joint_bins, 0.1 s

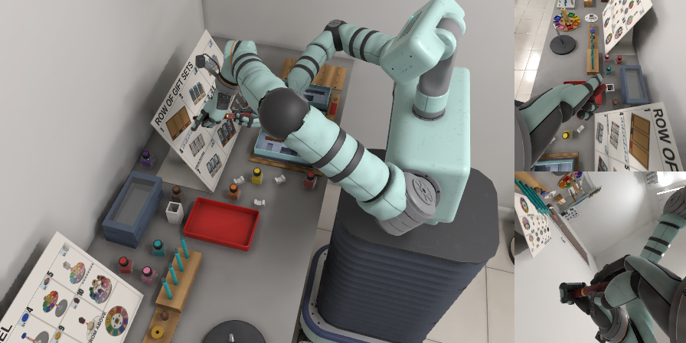R joints 62 55 -66 121 82 29 -120, 478 12 303, 83 47 31, -53 83 18, 6, tips 12 29 104, 21 49 105, 5 48 104. L joints 134 31 -112 84 133 -89 -133, 570 30 294, 68 -23 -70, 30 -78 55, 0, tips 54 -81 67, 19 -42 60, 4 -41 61. Torso joints 238. Base. Camera 208 791 1142, 16 -59 -79, -96 -27 0

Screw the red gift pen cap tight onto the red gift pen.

130 127 128 126 128 127 130 0 128 128 128 128 128 128 128 128 128 128 128 128 128 128 128 128 0 127 128 128 128 128 128 128 128 127 128 128 128 128
